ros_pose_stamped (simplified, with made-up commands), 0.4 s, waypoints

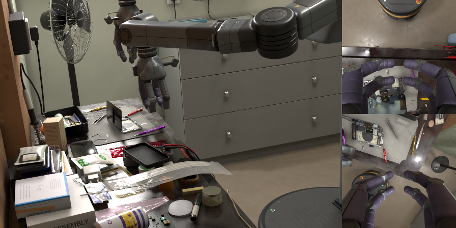R 664 -253 184, 0 0 -100, 40 -92 0, 24, tips 22 -22 176, 22 22 176, -22 22 176, -22 -22 176. L 652 -9 55, -6 -1 -100, -1 100 -1, 17, tips 22 18 156, 22 -18 156, -22 -18 156, -22 18 156. Camera 992 1533 564, -23 -92 -32, -96 27 -8
right_pose: {position: {x: 0.6639, y: -0.2532, z: 0.1835}, orientation: {x: 0.979, y: 0.205, z: 0.001, w: 0.000}}
right_gripper: {position: 0.0245}
right_thumb: {thumb_x: 0.0221, thumb_y: -0.0218, thumb_z: 0.1757}
right_index: {index_x: 0.0221, index_y: 0.0219, index_z: 0.1759}
right_middle: {middle_x: -0.0221, middle_y: 0.0218, middle_z: 0.1761}
right_ring: {ring_x: -0.0221, ring_y: -0.0219, ring_z: 0.1760}
left_pose: {position: {x: 0.6520, y: -0.0095, z: 0.0549}, orientation: {x: 0.002, y: -1.000, z: 0.005, w: 0.030}}
left_gripper: {position: 0.0168}
left_thumb: {thumb_x: 0.0221, thumb_y: 0.0179, thumb_z: 0.1558}
left_index: {index_x: 0.0221, index_y: -0.0181, index_z: 0.1556}
left_middle: {middle_x: -0.0221, middle_y: -0.0185, middle_z: 0.1558}
left_ring: {ring_x: -0.0221, ring_y: 0.0185, ring_z: 0.1555}

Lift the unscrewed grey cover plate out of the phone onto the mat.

right_pose: {position: {x: 0.6639, y: -0.2530, z: 0.1837}, orientation: {x: 0.979, y: 0.205, z: 0.001, w: 0.001}}
right_gripper: {position: 0.0246}
right_thumb: {thumb_x: 0.0221, thumb_y: -0.0223, thumb_z: 0.1759}
right_index: {index_x: 0.0221, index_y: 0.0220, index_z: 0.1759}
right_middle: {middle_x: -0.0221, middle_y: 0.0221, middle_z: 0.1761}
right_ring: {ring_x: -0.0221, ring_y: -0.0216, ring_z: 0.1763}
left_pose: {position: {x: 0.6096, y: 0.1112, z: 0.1149}, orientation: {x: 0.002, y: -0.999, z: 0.005, w: 0.034}}
left_gripper: {position: 0.0167}
left_thumb: {thumb_x: 0.0221, thumb_y: 0.0182, thumb_z: 0.1558}
left_index: {index_x: 0.0221, index_y: -0.0189, index_z: 0.1560}
left_middle: {middle_x: -0.0221, middle_y: -0.0180, middle_z: 0.1555}
left_ring: {ring_x: -0.0221, ring_y: 0.0186, ring_z: 0.1554}
